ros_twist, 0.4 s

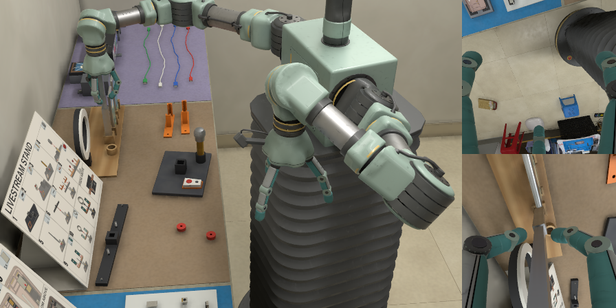R 535 -512 982, 1 0 -100, -50 87 0, 36, tips 0 -26 147, 22 13 147, -22 13 146. L 303 348 1189, 0 0 -100, 0 -100 0, 142, tips 0 82 147, 71 -41 147, -71 -41 147. Base. Camera 715 1197 1959, -27 -76 -59, -94 34 -1

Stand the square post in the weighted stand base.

right_twist: {linear: {x: 0.000, y: 0.001, z: -0.003}, angular: {x: 0.00, y: 0.00, z: 0.00}}
right_gripper: {position: 0.036}
right_thumb: {thumb_x: 0.000, thumb_y: 0.000, thumb_z: 0.000}
right_index: {index_x: 0.000, index_y: 0.000, index_z: 0.000}
right_middle: {middle_x: 0.000, middle_y: 0.000, middle_z: 0.000}
left_twist: {linear: {x: -0.001, y: 0.001, z: 0.000}, angular: {x: 0.00, y: 0.00, z: 0.00}}
left_gripper: {position: 0.142}
left_thumb: {thumb_x: 0.000, thumb_y: 0.000, thumb_z: 0.000}
left_index: {index_x: 0.000, index_y: 0.000, index_z: 0.000}
left_middle: {middle_x: 0.000, middle_y: 0.000, middle_z: 0.000}
cmd_vel: {linear: {x: 0.000, y: 0.000}, angular: {z: 0.000}}
